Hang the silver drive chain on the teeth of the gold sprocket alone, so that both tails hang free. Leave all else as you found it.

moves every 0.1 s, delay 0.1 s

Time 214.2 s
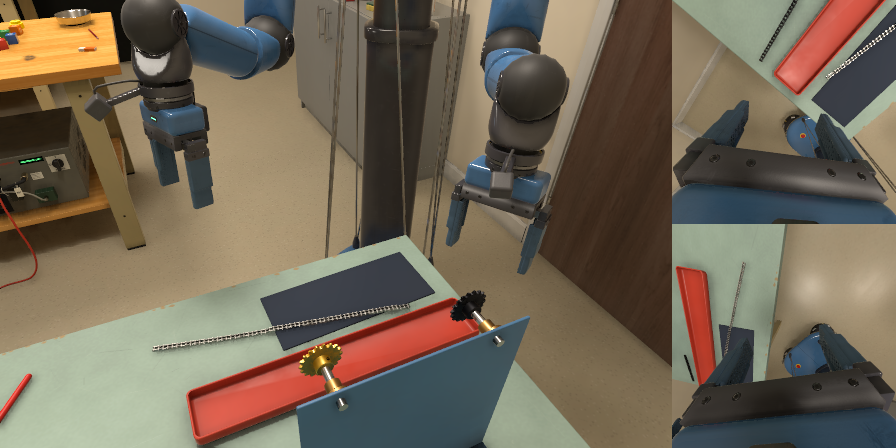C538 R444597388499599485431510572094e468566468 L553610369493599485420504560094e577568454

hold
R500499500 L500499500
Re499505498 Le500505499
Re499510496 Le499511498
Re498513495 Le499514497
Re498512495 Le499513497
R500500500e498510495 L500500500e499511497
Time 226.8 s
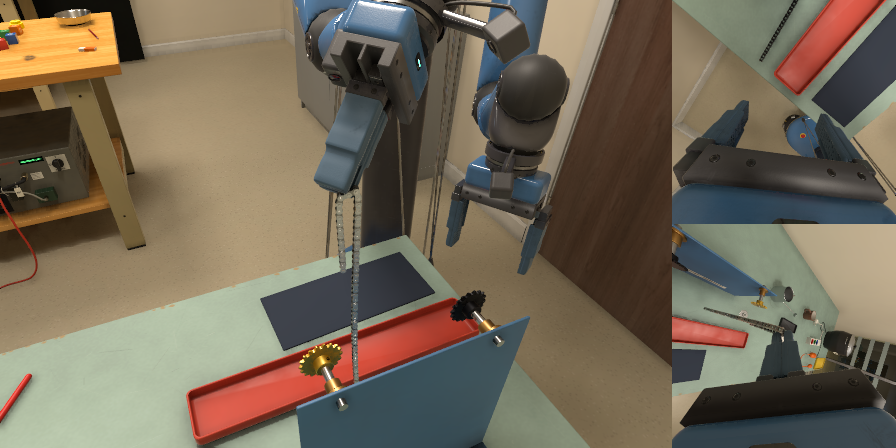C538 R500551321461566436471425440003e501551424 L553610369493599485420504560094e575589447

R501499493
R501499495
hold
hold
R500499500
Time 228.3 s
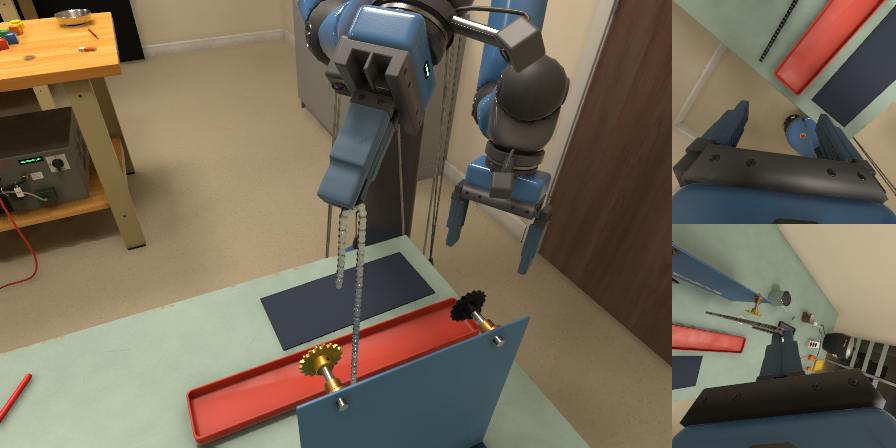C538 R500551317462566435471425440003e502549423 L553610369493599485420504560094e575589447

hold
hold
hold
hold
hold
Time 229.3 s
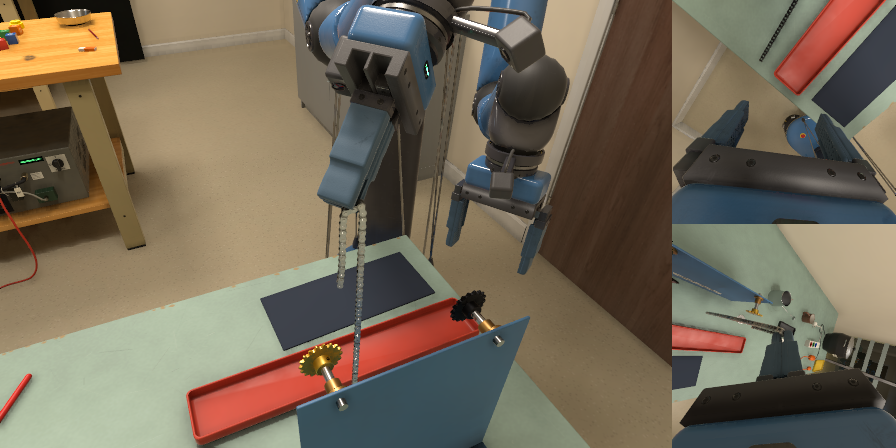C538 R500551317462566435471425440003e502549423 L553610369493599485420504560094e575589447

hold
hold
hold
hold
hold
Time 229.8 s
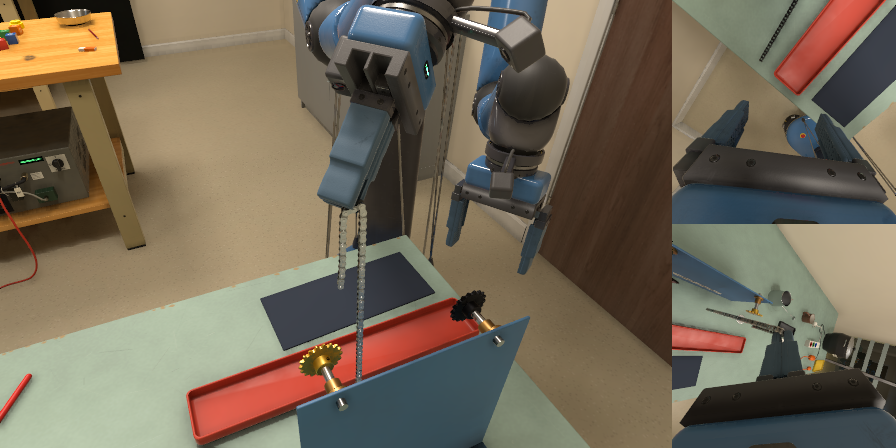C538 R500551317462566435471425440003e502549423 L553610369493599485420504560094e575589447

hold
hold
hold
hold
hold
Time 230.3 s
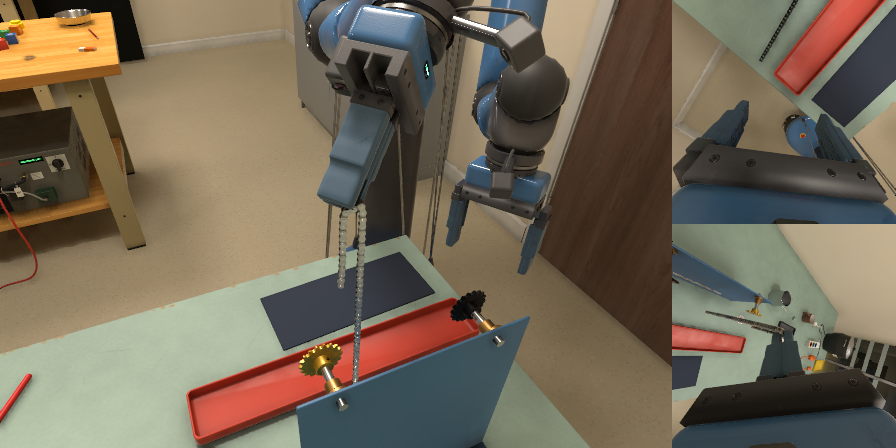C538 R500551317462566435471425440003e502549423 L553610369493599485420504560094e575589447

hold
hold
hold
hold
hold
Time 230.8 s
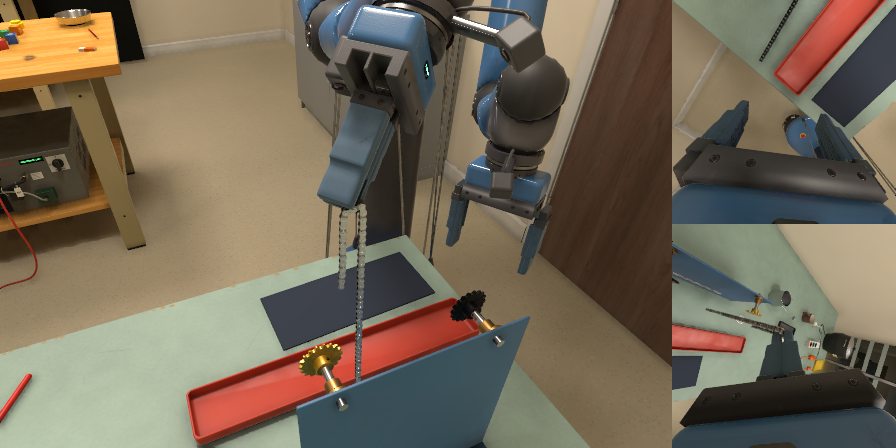C538 R500551317462566435471425440003e502549423 L553610369493599485420504560094e575589447

hold
hold
hold
hold
hold
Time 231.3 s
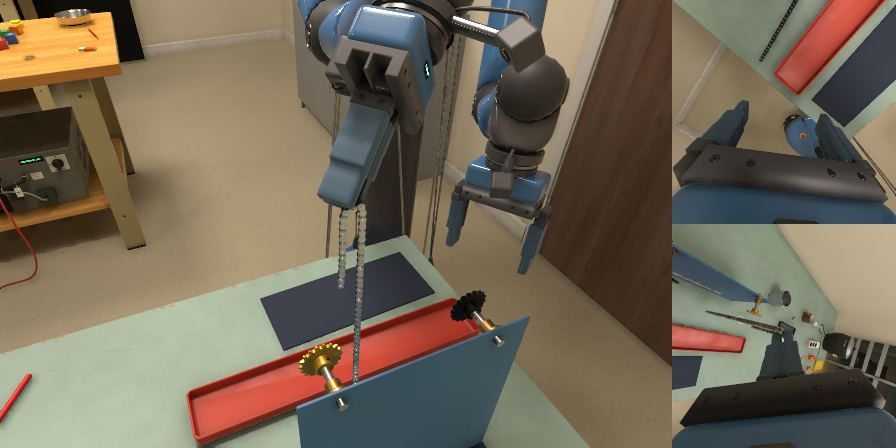C538 R500551317462566435471425440003e502549423 L553610369493599485420504560094e575589447

hold
hold
hold
hold
hold
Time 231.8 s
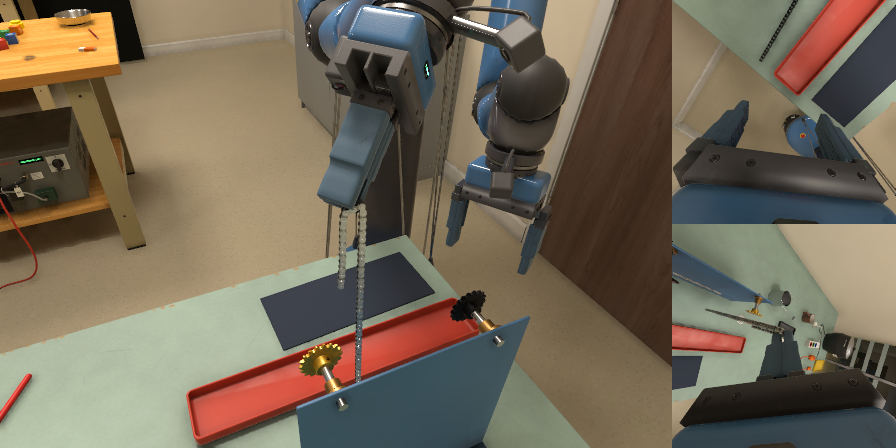C538 R500551317462566435471425440003e502549423 L553610369493599485420504560094e575589447

hold
hold
hold
hold
hold
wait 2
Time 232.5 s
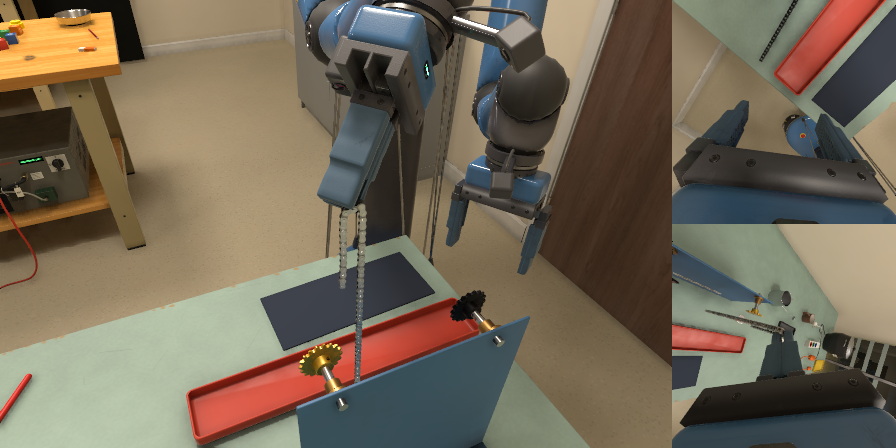C538 R500551317462566435471425440003e502549423 L553610369493599485420504560094e575589447

hold
hold
hold
R500500500
hold
R501499499
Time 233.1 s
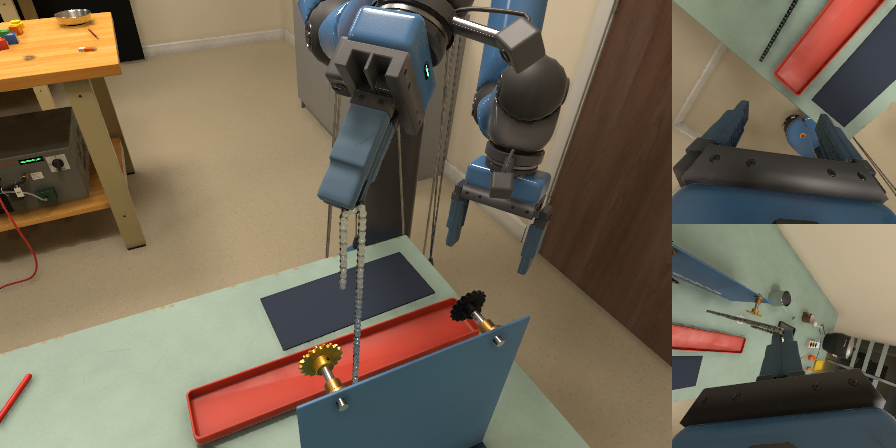C538 R500551317462566435471425440003e502549423 L553610369493599485420504560094e575589447

R501499498
R501499498
R501499497
R502499496
R502499496
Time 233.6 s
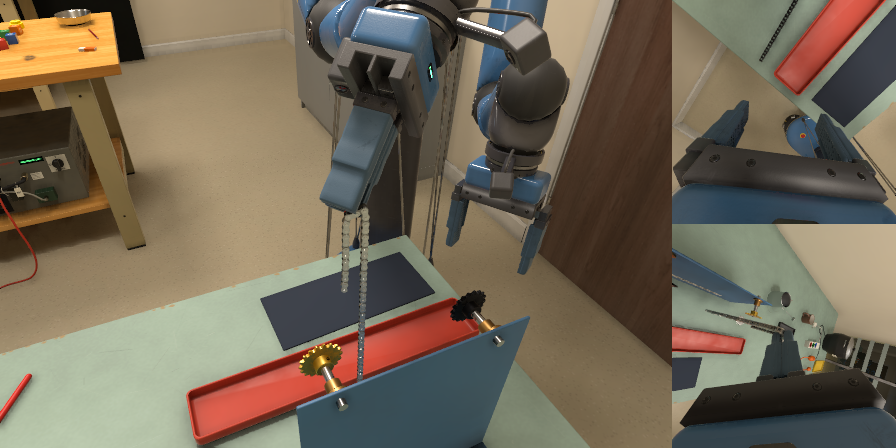C538 R501551315462566436471425440003e502547422 L553610369493599485420504560094e575589447

R502499496
R501499495
R500499495
R499498496
R499499496
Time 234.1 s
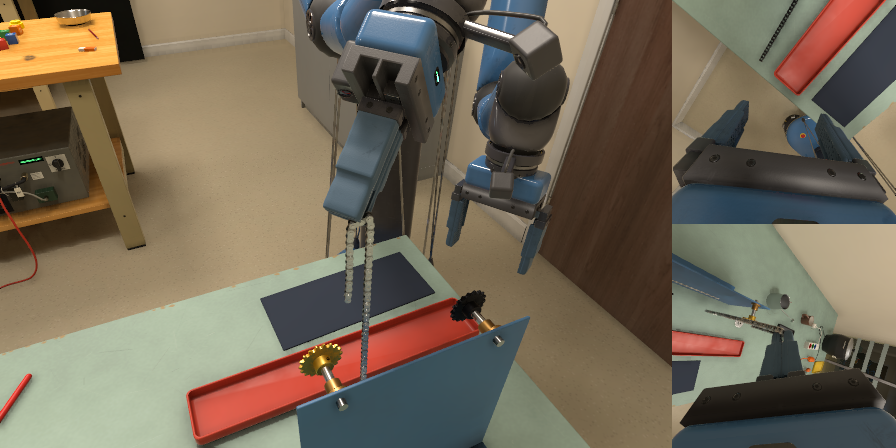C538 R501550313462566436471425440003e502544420 L553610369493599485420504560094e575589447

R498499496
R497499497
R496499497
R496499497
R495499498
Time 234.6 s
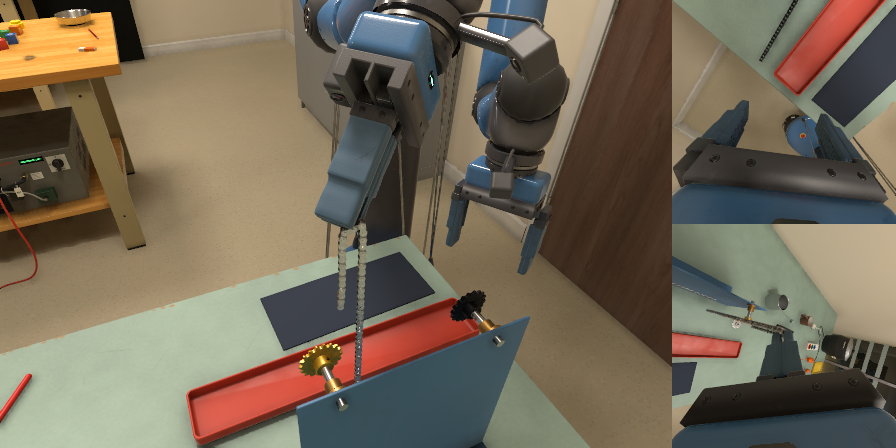C538 R500550311462566435471425440003e501543419 L553610369493599485420504560094e575589447

R495500498
R495500498
R494499498
R493499498
R492500498
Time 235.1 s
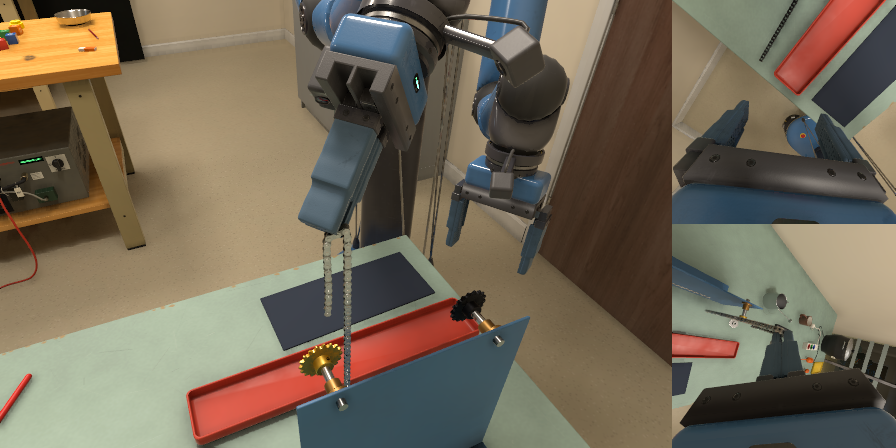C538 R497550309462566435471425440003e500542418 L553610369493599485420504560094e575589447

R492500497
R492501497
R490501496
R488503495
R486504494
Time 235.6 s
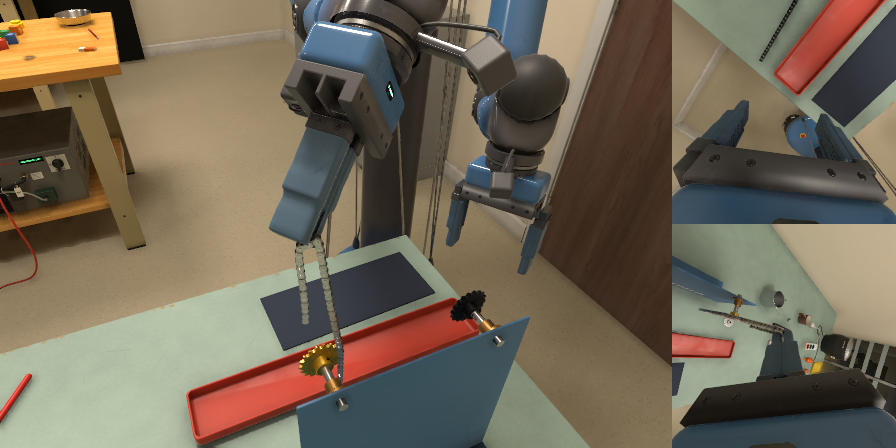C538 R491551307462566435471425440003e497542417 L553610369493599485420504560094e575589447

R485506494
R483507493
R481510493
R481513492
R480517492
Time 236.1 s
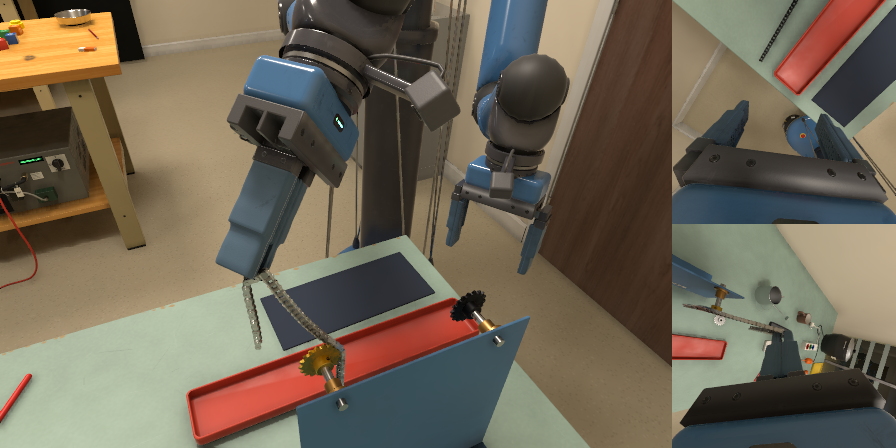C538 R482557303462566436471425440003e492541416 L553610369493599485420504560094e575589447

R481520492
R482523493
R484526494500499500500
R486528495500498500500
R489529495500497500500
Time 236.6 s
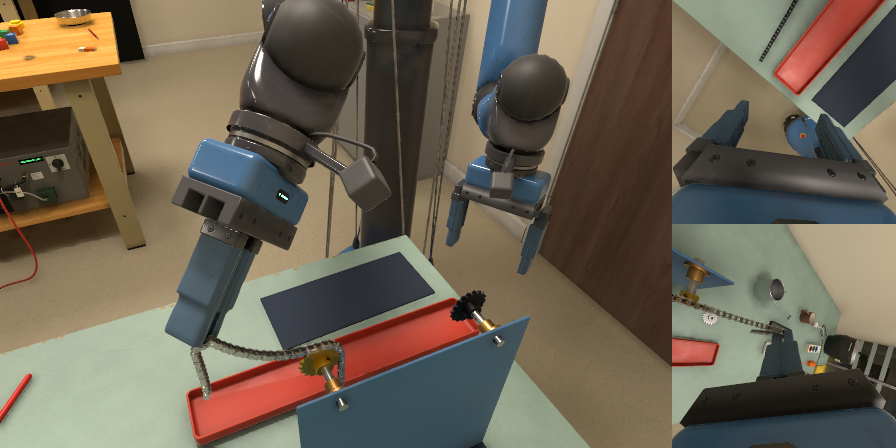C538 R472570299462566435472425440003e486542416 L553610369493599485420504560094e575589447

R493530496500495500500
R496530498499493500500
R499528500499492501500
R502526500499490501500
R505524500499488501500
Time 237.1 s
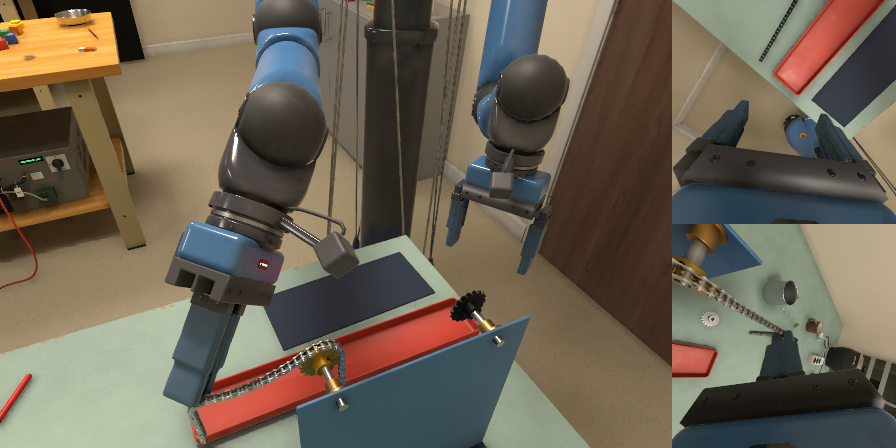C538 R471586297471565430481424437003e483548418 L553610369493599485420504560094e575589447

R507522501499486501500
R509519502500484501500
R510517502500483501500
R511515502499483501500
R512512503499483502500
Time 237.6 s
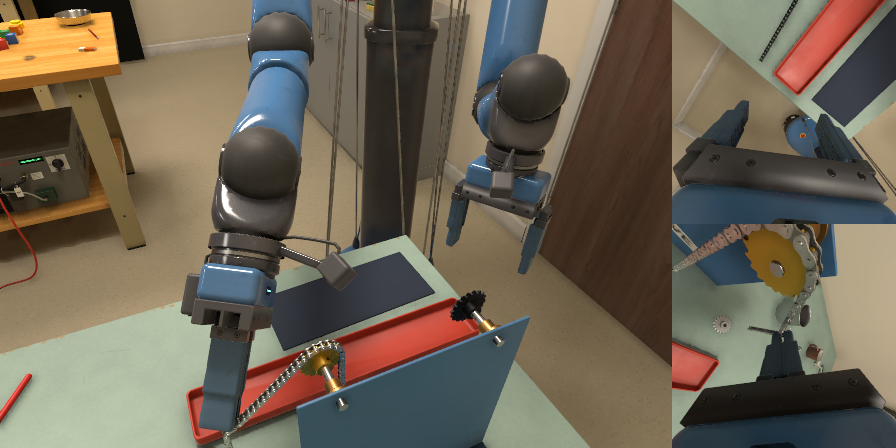C538 R476596298492564424502423436003e479555423 L553610369493599485420504560094e575589447

R513511503499484502500
R513509503499485501500
R513508504500486501500
R512506503500488501500
R510505503500490501500
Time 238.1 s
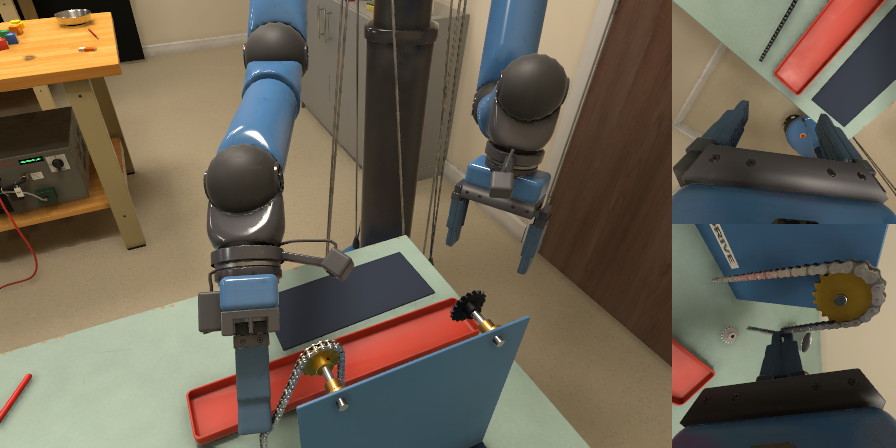C538 R483601300511563423521423440003e477558425 L553610369493599485420504560094e575589447

R509504503500491501500
R507503502500493500500
R506503502501496500500
R505502502501497501500
hold
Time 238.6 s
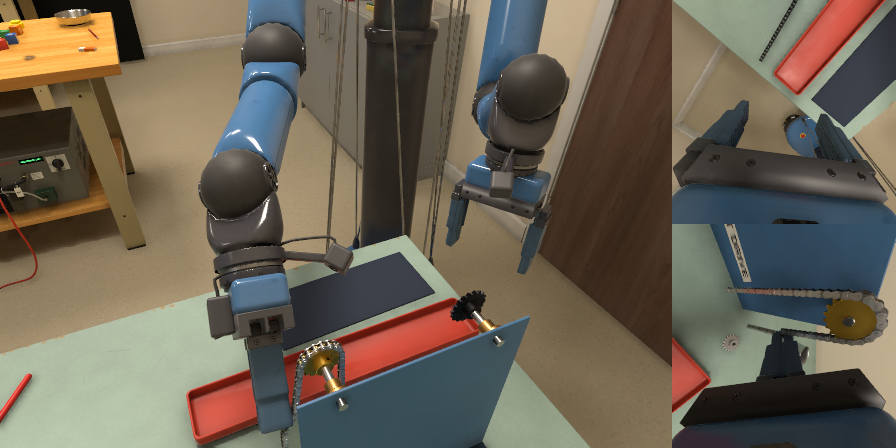C538 R487602301519562424528423443003e477559425 L553610369493599485420504560094e575589447

hold
R501501500
hold
hold
hold
R500501500501500500525
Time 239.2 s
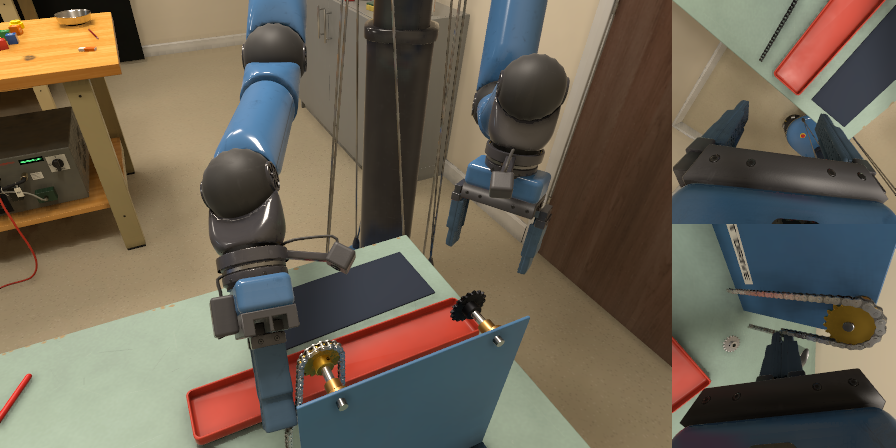C538 R487602301520563424529423444003e477559425 L553610369493599485420504560094e575589447

hold
hold
R500501500500500500500
hold
hold
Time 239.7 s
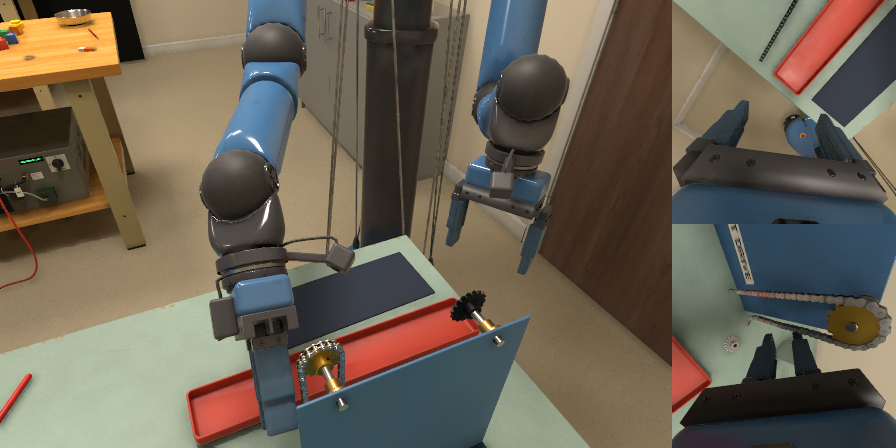C538 R487602301520563425529423443028e477559425 L553610369493599485420504560094e575589447

hold
hold
hold
hold
R500499502
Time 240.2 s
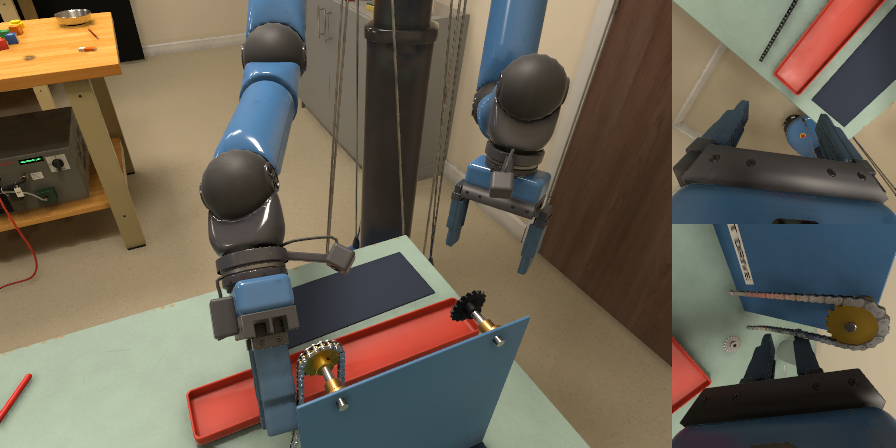C538 R487602301520563425529423443028e477559425 L553610369493599485420504560094e575589447

R499498504
R498496508
R496494512
R494491518500499500500
R492489524500497500500
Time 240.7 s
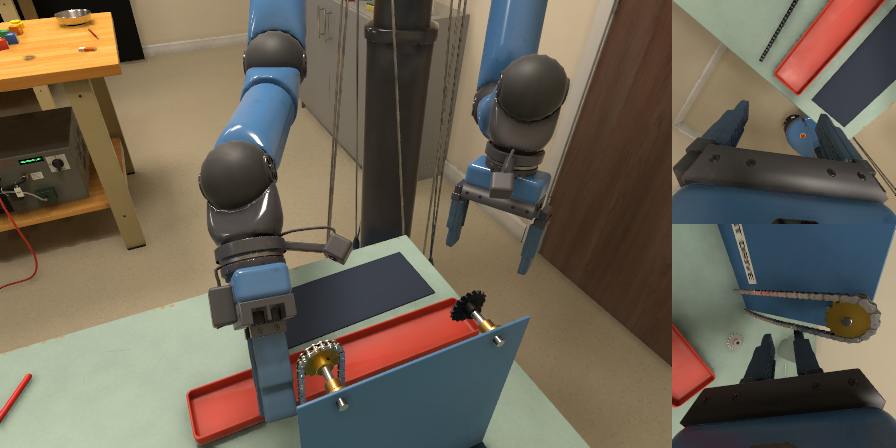C538 R486600305520563425529423443028e476565431 L553610369493599485420503560094e575589446

R489488530500495500500
R487486534500493500500
R487487535500491500500
R487489533500492500500
R490491526500494500500
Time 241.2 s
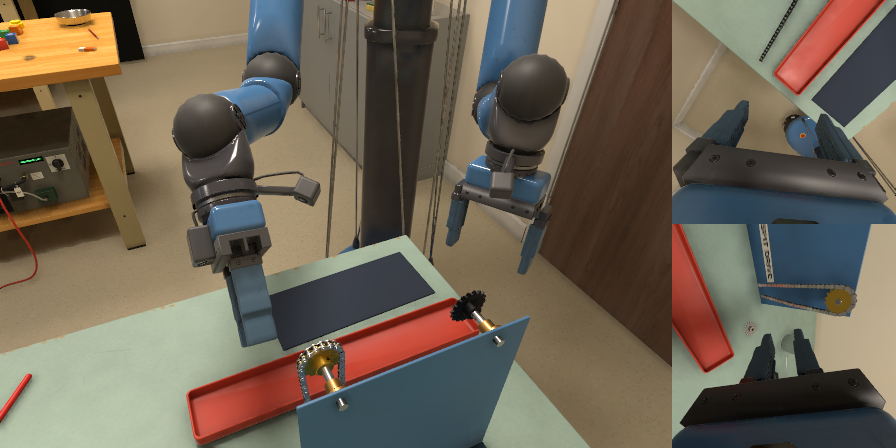C538 R479593323528563427536423447028e471577443 L553610369493599485420503560094e575589446

R494494516500495500500
R497497508
hold
hold
R500499500
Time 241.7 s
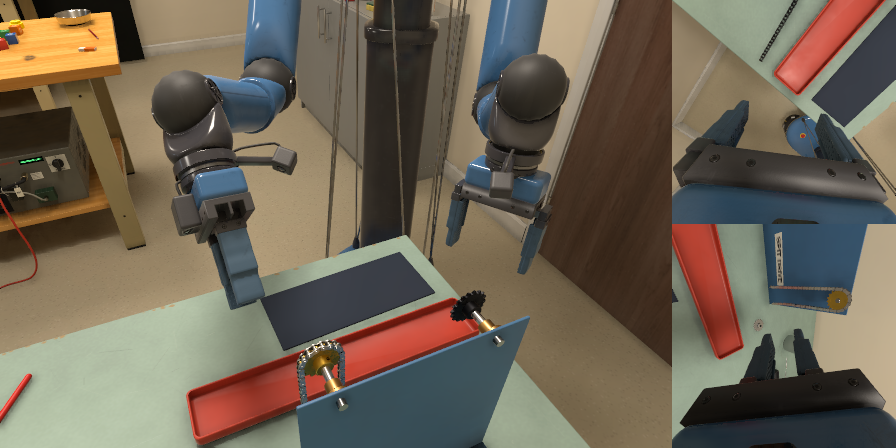C538 R477591329532563429539423449028e470578446 L553610369493599485420504560094e575589446

hold
hold
hold
hold
hold
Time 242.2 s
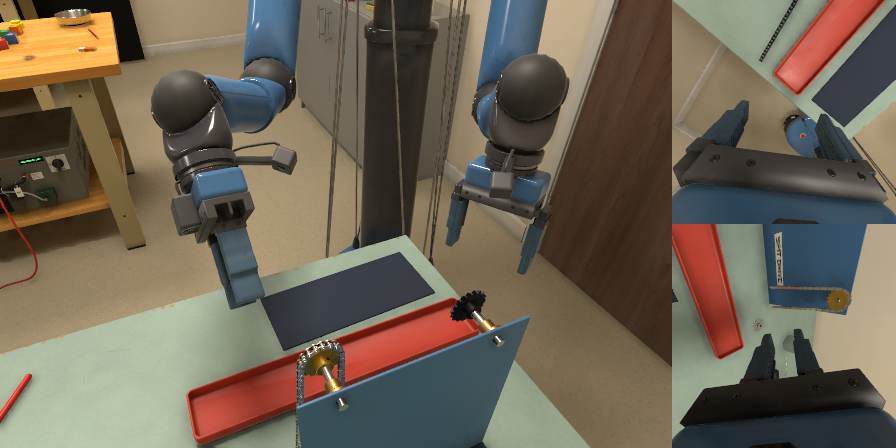C538 R477591329532563429539423449028e470578446 L553610369493599485420504560094e575589447

hold
hold
hold
hold
hold
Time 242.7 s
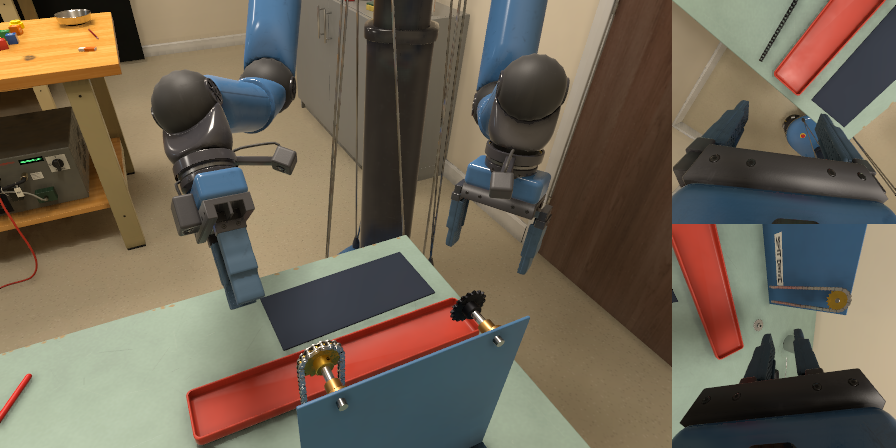C538 R477591329532563429539423449028e470578446 L553610369493599485420504560094e575589447

hold
hold
hold
hold
hold
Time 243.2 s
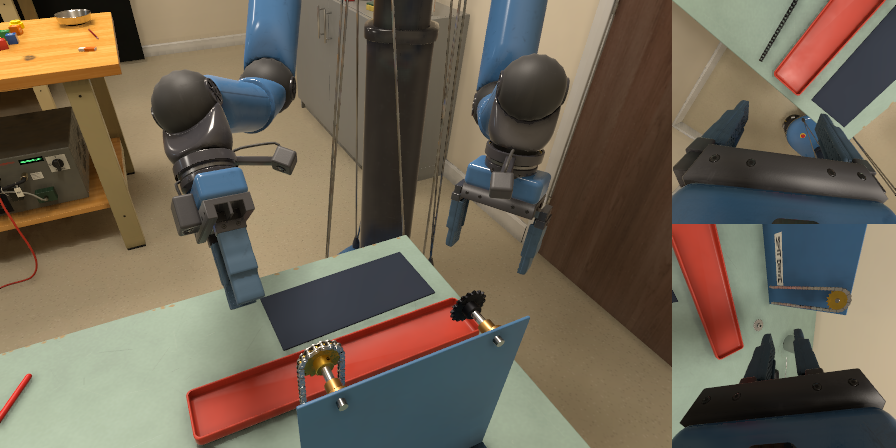C538 R477591329532563429539423449028e470578446 L553610369493599485420504560094e575589447

hold
hold
hold
hold
hold
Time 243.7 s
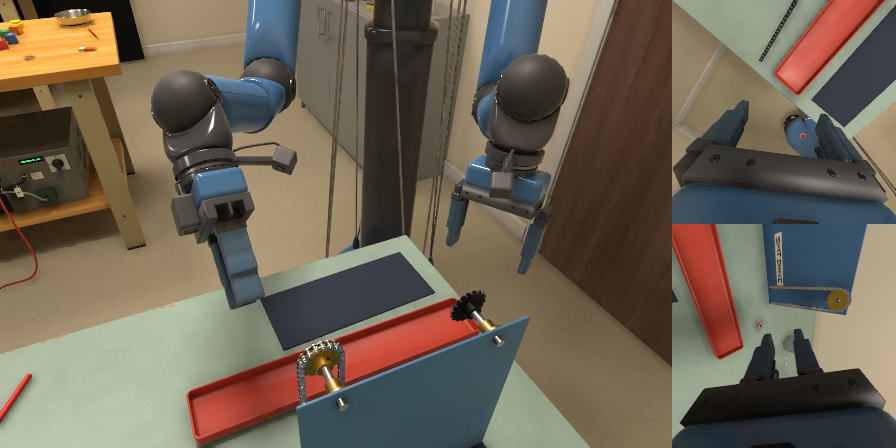C538 R477591329532563429539423449028e470578446 L553610369493599485420504560094e575589447

done
